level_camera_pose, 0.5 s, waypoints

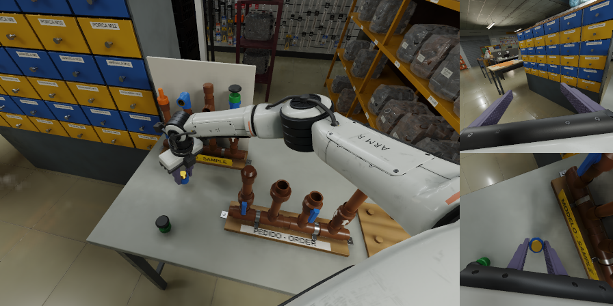R -165 559 439, -16 98 15, 67 0 74, 38. L -583 363 38, -57 21 79, 81 0 58, 128. Base. Head -24 45. Camera 606, 0 71 71, 100 0 0
R459640360484598515567500574038 L354591260443521579581500558128 B500500500 E500500

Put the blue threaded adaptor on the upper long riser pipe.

R467606356483598513558500581029 E501500
